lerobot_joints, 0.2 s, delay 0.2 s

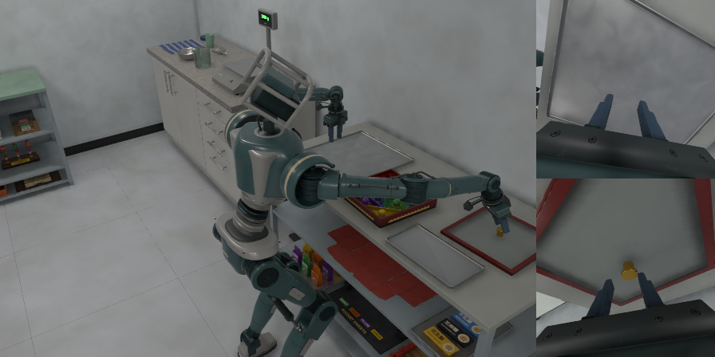R joints 88 40 -105 36 -87 56 21, 671 -497 62, 38 -18 -91, 38 92 -2, 42. L joints 96 49 -94 87 -86 90 140, 519 281 132, 1 0 -100, 98 20 1, 43. Torso joints 338. Base. Camera -672 -1299 1118, 40 76 -52, 87 -49 -5
{"right_j1.pos": 88.4, "right_j2.pos": 40.2, "right_j3.pos": -105.2, "right_j4.pos": 36.0, "right_j5.pos": -87.3, "right_j6.pos": 56.4, "right_j7.pos": 20.9, "right_grip.pos": 38, "left_j1.pos": 95.7, "left_j2.pos": 48.8, "left_j3.pos": -93.6, "left_j4.pos": 86.6, "left_j5.pos": -86.4, "left_j6.pos": 90.4, "left_j7.pos": 139.5, "left_grip.pos": 39, "t1.pos": 338.3, "forward.pos": 0.0, "left.pos": 0.0, "turn_left.pos": 0.0}

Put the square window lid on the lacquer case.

{"right_j1.pos": 88.2, "right_j2.pos": 39.0, "right_j3.pos": -104.9, "right_j4.pos": 34.0, "right_j5.pos": -87.0, "right_j6.pos": 56.7, "right_j7.pos": 19.9, "right_grip.pos": 38, "left_j1.pos": 95.7, "left_j2.pos": 48.8, "left_j3.pos": -93.6, "left_j4.pos": 86.5, "left_j5.pos": -86.4, "left_j6.pos": 90.4, "left_j7.pos": 139.5, "left_grip.pos": 39, "t1.pos": 338.3, "forward.pos": 0.0, "left.pos": 0.1, "turn_left.pos": 0.0}
